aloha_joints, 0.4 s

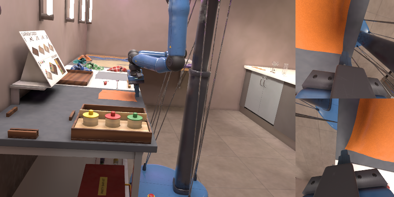R joints -11 -20 109 -3 -99 -107, 273 -189 892, -15 -8 -99, 87 46 -17, 0. L joints -43 -13 104 8 -97 -37, 241 24 892, -17 -3 -98, -97 -17 17, 0. Torso joints 840. Base. Camera 124 1554 1286, 3 -97 -26, -99 -6 10
[-0.751, -0.228, 1.820, 0.138, -1.697, -0.639, 0.00, -0.192, -0.341, 1.908, -0.049, -1.731, -1.871, 0.00, 0.840, 0.000, 0.000, 0.000]

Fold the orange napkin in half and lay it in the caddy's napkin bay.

[-0.730, -0.210, 1.833, 0.115, -1.715, -0.658, 0.43, -0.192, -0.318, 1.920, -0.038, -1.739, -1.818, 0.43, 0.840, 0.000, 0.000, 0.000]
